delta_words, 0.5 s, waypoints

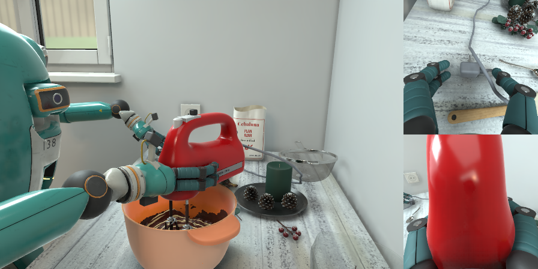R -13 234 603, 67 10 74, 74 -1 -67, 70, tips 0 -43 146, 12 43 147, -12 45 147. L -132 374 1117, 74 64 -22, -20 -11 -97, 78, tips 0 49 146, 12 -46 147, -12 -46 147. Base. Camera 1195, 0 27 96, 100 0 0

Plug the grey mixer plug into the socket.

R left 1 up 2 tipaway 0 close 15t500543486i500466492m500465493 L down 9 tipaway 0 close 3t500498500i500501499m500501499 B500500500
